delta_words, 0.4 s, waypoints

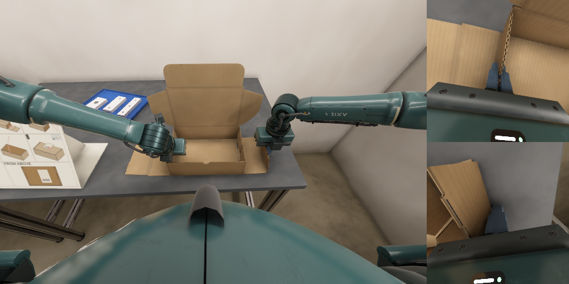R 195 471 345, 0 100 0, 100 0 3, 0. L -143 465 350, -1 88 47, 100 1 0, 3. Base. Head -2 50. Camera 483, 0 76 65, 100 0 0

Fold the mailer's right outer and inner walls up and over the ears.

R left 6 up 21 away 2 tipleft 7 L down 12 away 1 tipleft 1 close 2 B500500500
